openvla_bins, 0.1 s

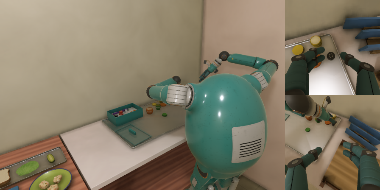R 469 -128 1492, -54 66 53, 41 -34 85, 53, tips 0 -36 145, 12 34 147, -12 35 147. L 241 6 1665, -9 51 86, 97 -15 19, 39, tips 0 29 145, 12 -28 146, -12 -27 146. Base. Camera 689, -6 -93 -35

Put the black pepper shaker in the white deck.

128 128 128 128 128 128 108 128 128 128 128 128 128 128 128 128 127 135 131 128 128 128 79 128 128 128 128 128 128 128 128 128 128 128 128
